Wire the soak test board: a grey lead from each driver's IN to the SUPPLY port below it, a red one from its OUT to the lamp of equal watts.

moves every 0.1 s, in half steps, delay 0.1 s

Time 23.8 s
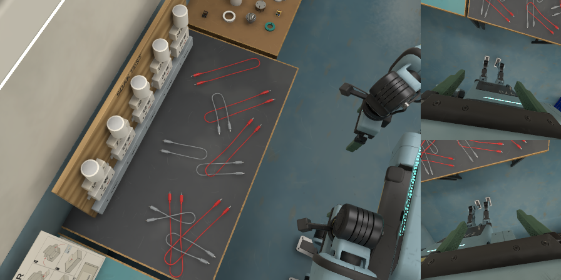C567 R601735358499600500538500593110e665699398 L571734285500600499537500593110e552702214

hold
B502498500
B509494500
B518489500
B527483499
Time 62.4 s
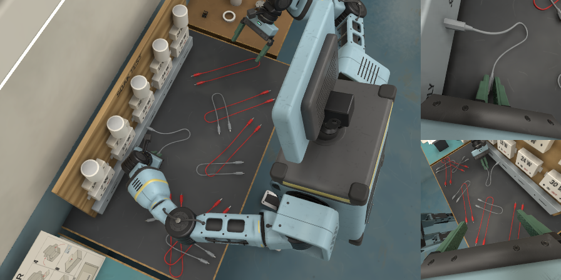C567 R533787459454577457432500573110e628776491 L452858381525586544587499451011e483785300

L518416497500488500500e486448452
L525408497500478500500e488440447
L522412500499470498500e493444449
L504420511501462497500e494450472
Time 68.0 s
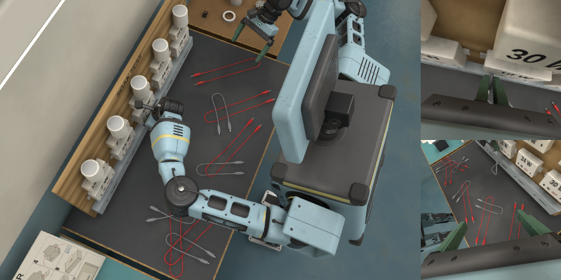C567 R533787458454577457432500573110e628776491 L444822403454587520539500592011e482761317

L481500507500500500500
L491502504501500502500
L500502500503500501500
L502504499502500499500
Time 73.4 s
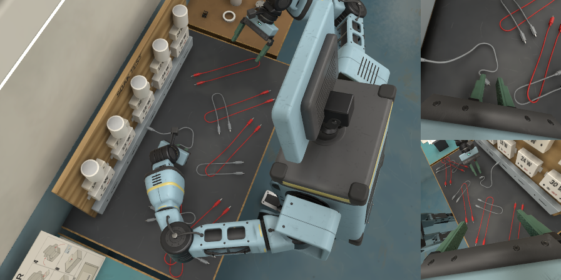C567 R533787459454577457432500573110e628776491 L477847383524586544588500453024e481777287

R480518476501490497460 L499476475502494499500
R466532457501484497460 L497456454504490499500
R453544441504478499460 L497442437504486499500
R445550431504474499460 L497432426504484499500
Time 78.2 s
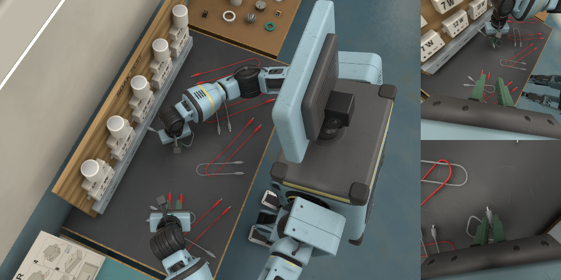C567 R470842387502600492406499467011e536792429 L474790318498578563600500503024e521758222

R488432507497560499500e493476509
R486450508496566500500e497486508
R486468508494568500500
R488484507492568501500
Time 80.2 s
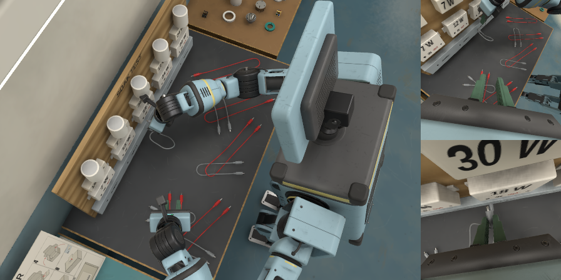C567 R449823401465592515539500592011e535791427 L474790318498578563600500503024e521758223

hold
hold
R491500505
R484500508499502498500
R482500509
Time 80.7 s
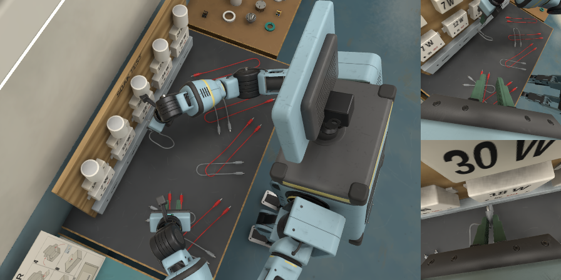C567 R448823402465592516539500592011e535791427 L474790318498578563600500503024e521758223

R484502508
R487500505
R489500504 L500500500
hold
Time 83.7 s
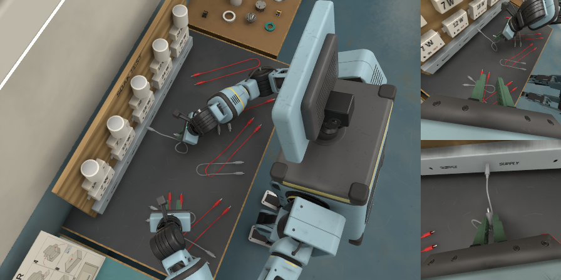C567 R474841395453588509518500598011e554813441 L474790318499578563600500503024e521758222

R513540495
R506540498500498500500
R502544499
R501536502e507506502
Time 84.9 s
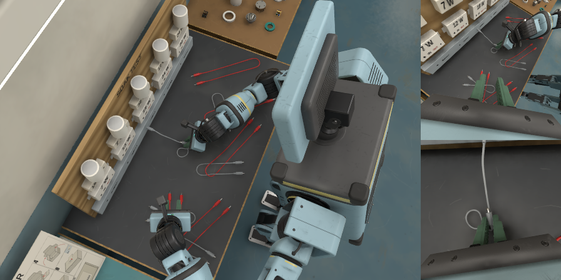C567 R477856395450587507514500599017e561819442 L474790318498578563600500503024e521758223

hold
hold
hold
R499506496500500500483
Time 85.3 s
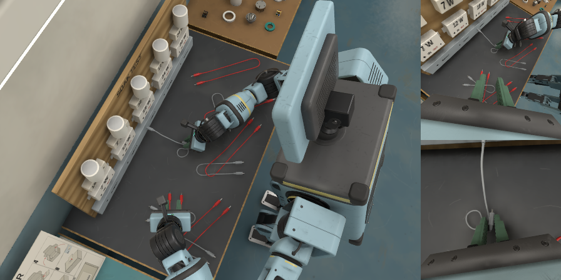C567 R477856394450587507514500599017e561819442 L474790318498578563600500503024e521758222

hold
R498506501
hold
hold
R498492501
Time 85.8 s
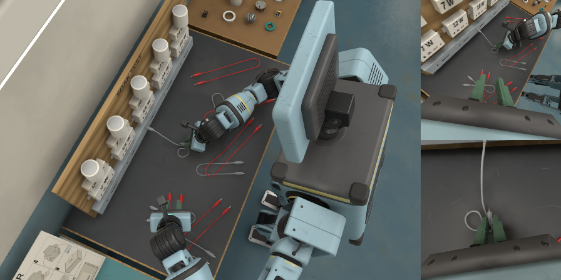C567 R477856394450586506513501599011e561819442 L474790318498578563600500503024e521758222

R496472501
R488442502500502500500
R481422505500506500500
R463418510503510501500
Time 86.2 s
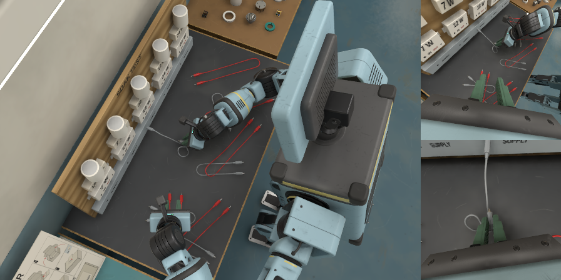C567 R476848395450587507515501599011e559817442 L474790318498578563600500503024e521758222

R446424515503514501500e449454484
R430432519501518502500e446448478
R423438522501520504500
R423442522501520504500
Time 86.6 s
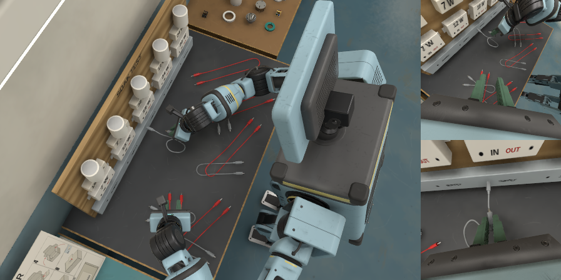C567 R463832398451586513526500597011e549808439 L474790318498578563600500503024e521758222

R428446519501518504500
R446460515501514504500
R465476509501510504500
R483488505
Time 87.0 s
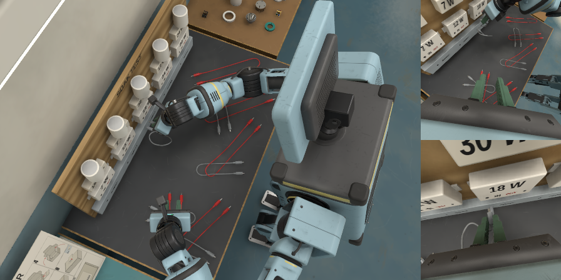C567 R450822402451585520538500593011e539797431 L474790318498578563600500503024e521758222

hold
hold
hold
R492500507500502500500
R485498512498504501500
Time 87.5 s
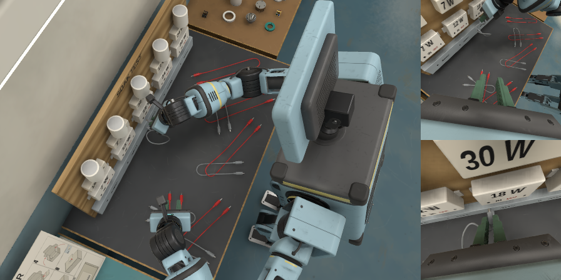C567 R448820402451584521539500592011e538795430 L474790318498578563600500503024e521758222

R482498509
R483500507
R487500505
R490500506501500502500
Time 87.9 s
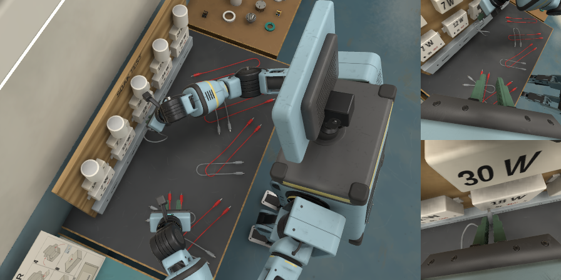C567 R445820404451585521540500592011e537793429 L474790318498578563600500503024e521758222

hold
hold
hold
R484498508501500504500
R476498511502500506500
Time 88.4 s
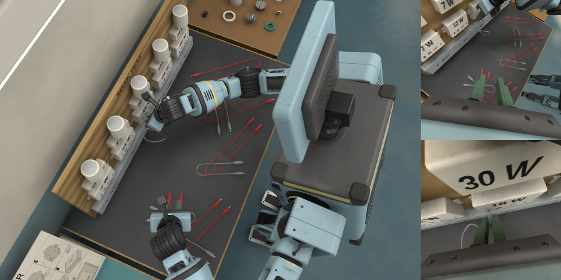C567 R444820404451585521540501592011e537793428 L474790318498578563600500503024e521758222

R478498511
R488498507
R497500503501500504500
R506502500501500502500
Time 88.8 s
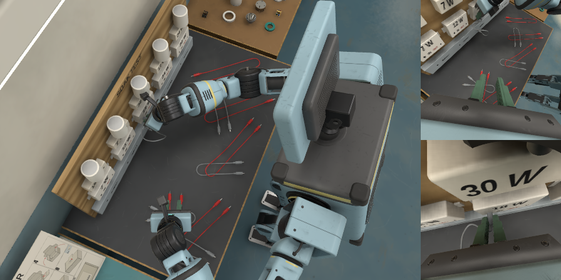C567 R443820405451585521540500592011e536792428 L474789318498578563600500503024e521758222

hold
R506502500
hold
hold
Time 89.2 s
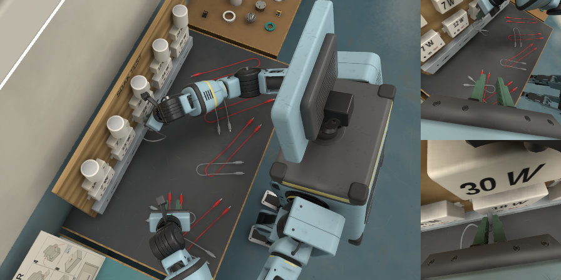C567 R443820405450584521540501592011e537793429 L474790318499578563600500503024e521758222

R506502500500500496513
hold
hold
R502500499500502500500
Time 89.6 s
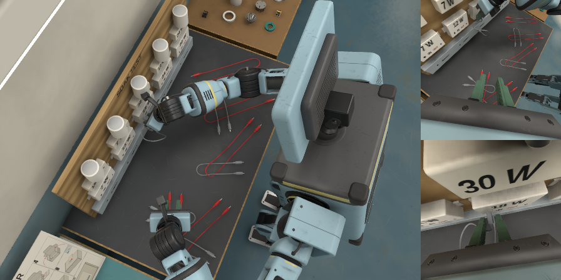C567 R444820405451584521540500592024e537793428 L474790318499578563600500503024e521758222

R502498499 L498502501
R507488495 L494514502500494500500
R519476493 L489530504498484501500
R539462489500498500500e506500526 L478554511496470500500
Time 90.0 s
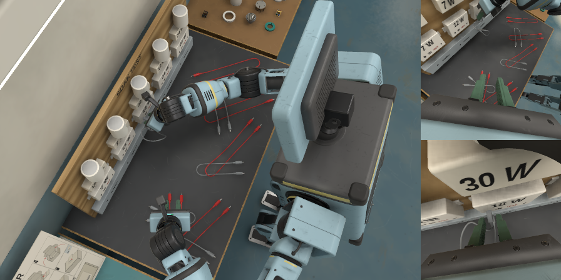C567 R444819404451584522541500591024e537793428 L473791319498578563600500504024e521758222

R557454491500494500500 L471576513495458498500
R565456507500482500500 L467588515495452498500
R572466526500472500500 L465592516495448498500
R577476543501464502500 L463596516495446498500e459508527
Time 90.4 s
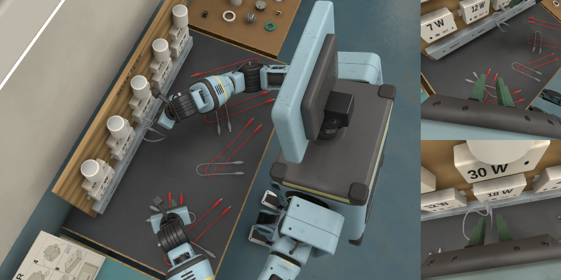C567 R455810403449584519534500594024e539795436 L468806321481581556595499532024e519760224

R577480554501460502500 L465596516494448496500e452514536
R576482558501458502500 L466592513494448496500e446522544
R576482558499456503500 L468596512494448496500
R578484558498456501500 L468592512496448495500
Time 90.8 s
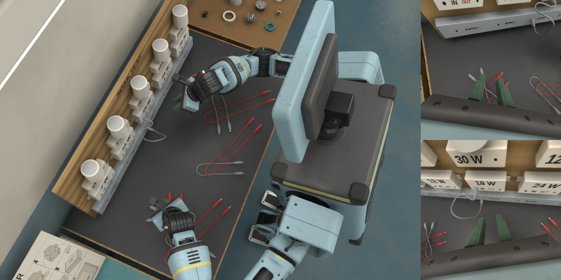C567 R472805414443582504506500600024e553799456 L461827324464584541575499566024e508763231

R576480558498456501500 L470584512496452495500
R578480558499456503500 L477564507496464495500
R579480559499456503500 L486540503499476496500
R581480559499456503500 L494518502
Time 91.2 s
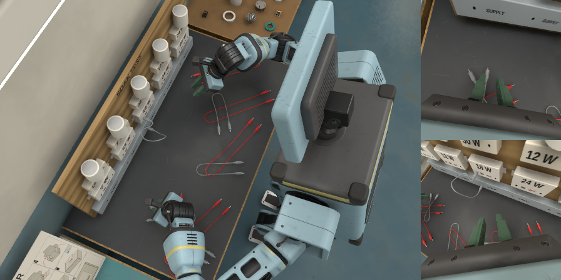C567 R489801426444581484474500596024e571800473 L455845326456586525549500587024e499771242

R580480557498456501500
R580480557498456501500
R581480559496454501500
R582480561496454501500
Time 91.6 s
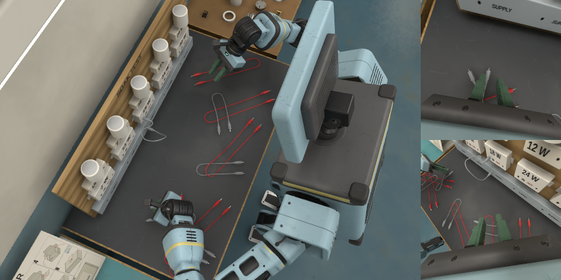C567 R507796439451580467444500583024e592795484 L454847327455586523544500590024e498773244

R582480561496456501500
R578482558496458501500
R572482553496462501500
R556486540498470501500
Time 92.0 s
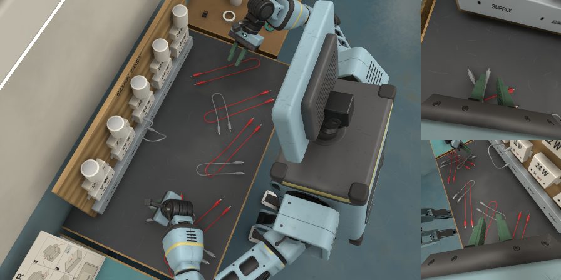C567 R525792451463579450420500560024e610788490 L454847327455586523545500590024e497773244

R536490527498480501500
R517496515
hold
hold
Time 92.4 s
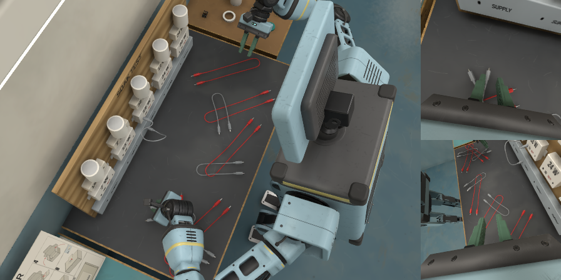C567 R533790457470578444412500547024e617785491 L454847327455586523545500590024e497773244

R500500500500498500500
hold
hold
L495518498
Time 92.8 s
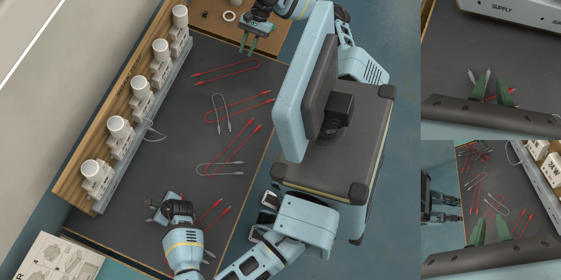C567 R533790458471578444411500546024e617785491 L454847327455586523544500590024e497773244

L490536497498498501500
L490544497
L489542500
L493536503
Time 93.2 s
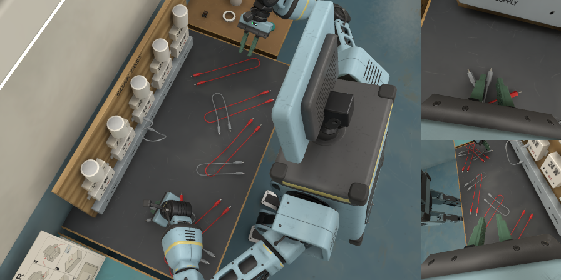C567 R533790458471578444411500546024e617785491 L452854326455587521544501590024e497775246

L496526501e494506511
L498514501
hold
hold
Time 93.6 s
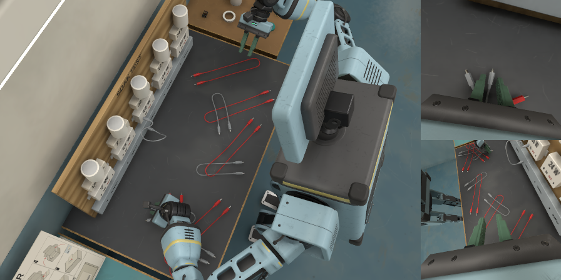C567 R534790458471578444411500546024e617785491 L451859327455586522544501590024e496777248

hold
L498504501500500500476
L498502501
hold
hold
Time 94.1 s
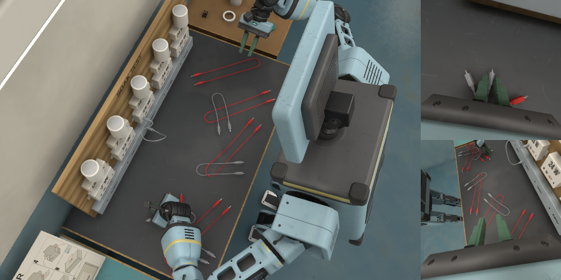C567 R534790458471578444411500546024e617785491 L451859327455586522544501590012e496777248

hold
L500486500
L500466500
L499436503
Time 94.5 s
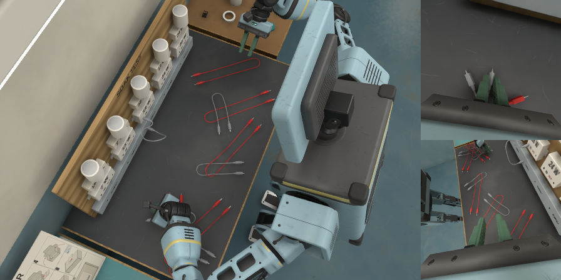C567 R533790458471578444411500546024e617785491 L451858327455587521544501590011e496777248

L500414504
L497400508
L494398513e498458494
L494396513e496456500
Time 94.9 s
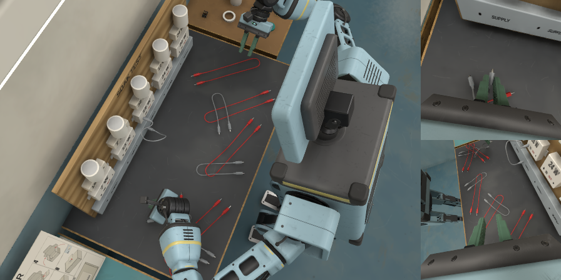C567 R533790458471578444411500546024e617785491 L451841328454586522544501590011e497771245

L496396512e494458502
L499398515500498500500
L504398520
L515402527
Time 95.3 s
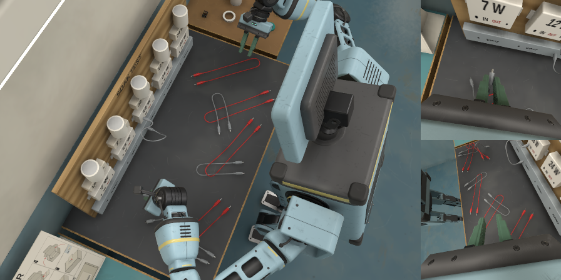C567 R533790458471578444411500546024e616785491 L450818331454586521543501590011e496762245

L526406533501498502500
L533408536501498504500
L537410539501498504500e483458533
L538410541e482450537
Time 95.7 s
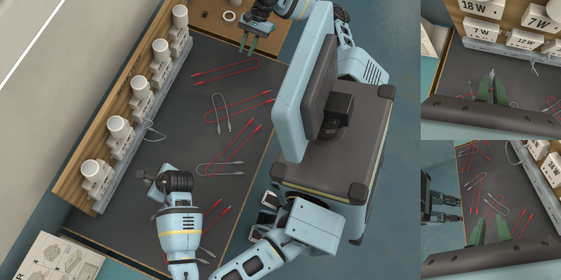C567 R533790458471578444411500546024e616785491 L454796337452585521542501591011e493755249

L538410541503498501500
L539412539503498503500
L539410539501498504500
L539410540501498504500
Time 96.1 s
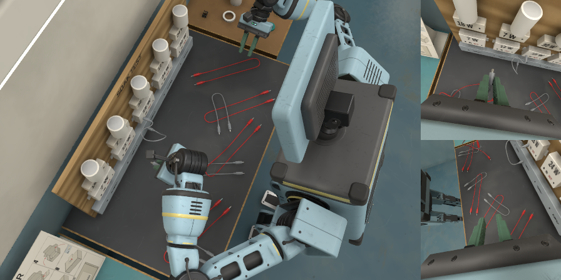C567 R533790458471578444411500546024e617785491 L463777346450584522541500591011e489745258

L538412541e492442552
L533426536501498502500e501444547
L529450531501498502500e499462541
L517500521e495492526
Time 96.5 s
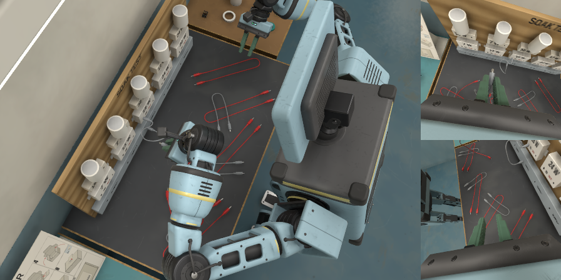C567 R533790458471578444411500546024e616785491 L471758355448583522539500592011e488733269

L504548511
L495584504499500498500
L492600501
L487604499499500498500
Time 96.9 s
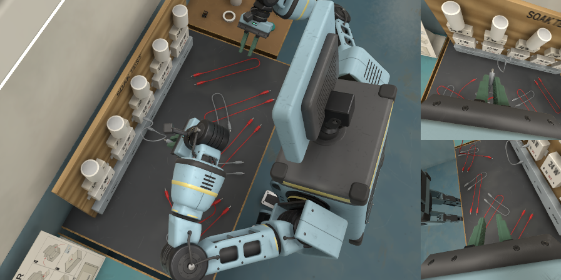C567 R533790458471578444411500546024e617785490 L473766358448583521539501592011e486736272

L482602498499500496500e492550490
L471600498499500496500e495546491
L464598497e496548491
L460598496499500496500e496552491
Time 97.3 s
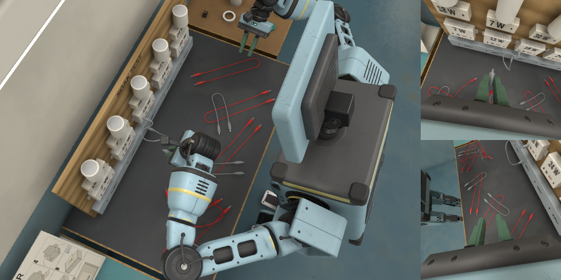C567 R533790458471578444411500546024e617785491 L468788358450584520539501592011e484747270

L458596497e498548494
L458596497499500496500e499546496
L458596497e499544498
L457596500499500498500e500544504
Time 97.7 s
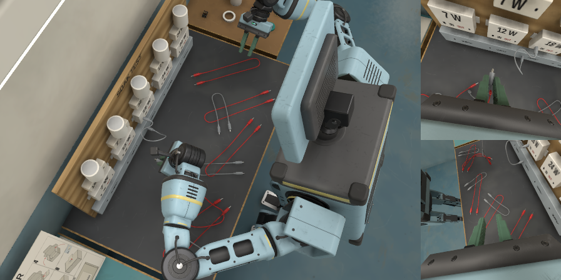C567 R533790458471578444411500546024e617785491 L460810357452586519539501592011e483757269

L452590504501500497500e498542511
L443582514e495536526
L436576523
L429564528500500500500
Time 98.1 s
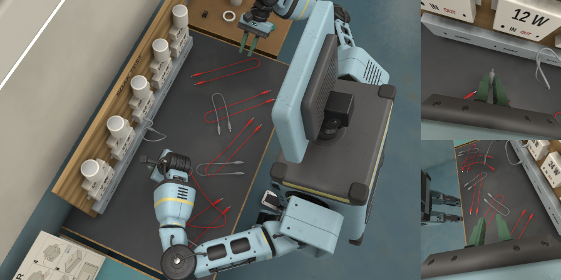C567 R533790457471578444411500546024e617785491 L449830358454587519539500592011e482767272

L434558528
L449540522
L467524515
L484510508
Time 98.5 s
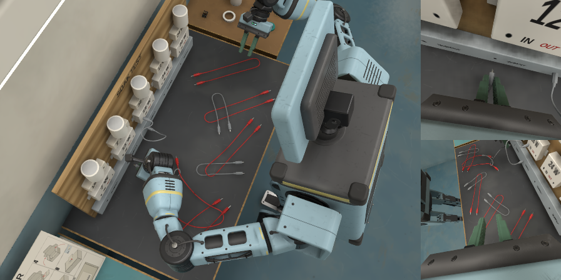C567 R533790458471578444411500546024e617785491 L436843363454587519539500592011e481773281

hold
hold
hold
L491500504
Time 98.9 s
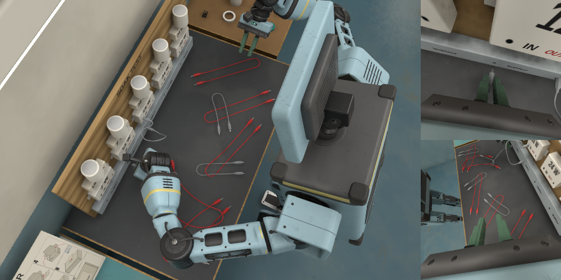C567 R533790458471578444411500546024e617785491 L434845364454587519539500592011e481774283

L481500507
L482500509
L484498508
L487498505
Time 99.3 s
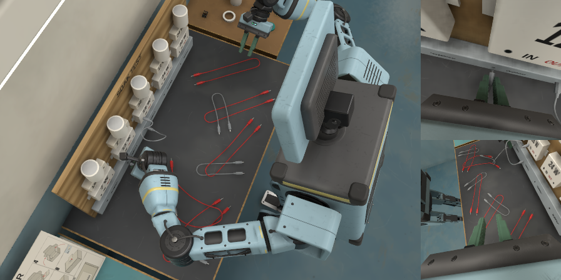C567 R533790458471578444411500546024e617785491 L431845365454587519539500592011e481774285

L489498504
hold
hold
hold
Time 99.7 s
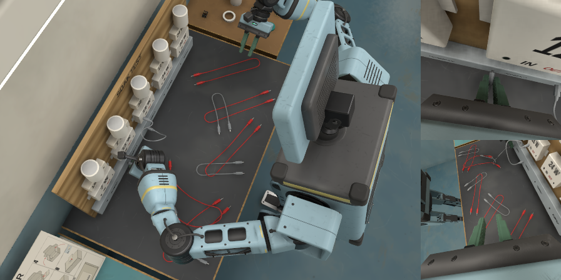C567 R534790457471578444411500546024e617785491 L430845366454587519539500592011e481775286

L483498507501500504500e498494507
L476498509502500506500
L476498509
L485498506
